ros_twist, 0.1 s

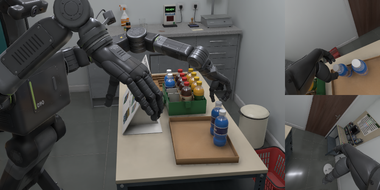R 552 -249 459, 0 0 -100, 100 0 0, 96, tips 15 -12 123, 21 106 124, 4 106 125, -13 107 122, -28 104 102. L 659 399 191, -1 0 -100, -80 -61 1, 37, tips 15 -20 125, 24 -72 126, 7 -72 126, -10 -40 66, -21 -39 59. Base. Camera 782 -719 731, -36 83 -43, 92 38 -4

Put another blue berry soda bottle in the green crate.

right_twist: {linear: {x: 0.000, y: 0.000, z: 0.000}, angular: {x: 0.00, y: 0.00, z: 0.00}}
right_gripper: {position: 0.096}
right_thumb: {thumb_x: 0.000, thumb_y: 0.000, thumb_z: 0.000}
right_index: {index_x: 0.000, index_y: 0.000, index_z: 0.000}
right_middle: {middle_x: 0.000, middle_y: 0.000, middle_z: 0.000}
right_ring: {ring_x: 0.000, ring_y: 0.000, ring_z: 0.000}
right_little: {little_x: 0.000, little_y: 0.000, little_z: 0.000}
left_twist: {linear: {x: -0.008, y: 0.000, z: -0.073}, angular: {x: 0.02, y: -0.03, z: -0.01}}
left_gripper: {position: 0.017}
left_thumb: {thumb_x: 0.000, thumb_y: 0.000, thumb_z: 0.000}
left_index: {index_x: 0.000, index_y: 0.000, index_z: 0.000}
left_middle: {middle_x: 0.000, middle_y: 0.000, middle_z: 0.000}
left_ring: {ring_x: 0.000, ring_y: 0.000, ring_z: 0.000}
left_little: {little_x: 0.000, little_y: 0.000, little_z: 0.000}
cmd_vel: {linear: {x: 0.000, y: 0.000}, angular: {z: 0.00}}
